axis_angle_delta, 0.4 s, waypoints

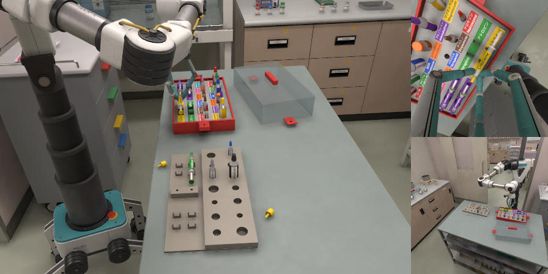R 400 -155 75, -1 0 -100, -96 28 1, 6, tips 0 -17 199, 5 3 199, -5 3 199. Base. Camera 150 -1183 629, 26 78 -57, 94 -34 -4

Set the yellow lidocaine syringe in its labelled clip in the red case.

position: -0.1 0.0 -0.6; rotation: -0.91 -0.03 -0.41 1.1; gripper: 0.0; thumb: 0.0 1.1 -0.4; index: -0.3 -0.7 -0.2; middle: 0.5 -1.0 -0.3
base: 0.0 0.0 0.0
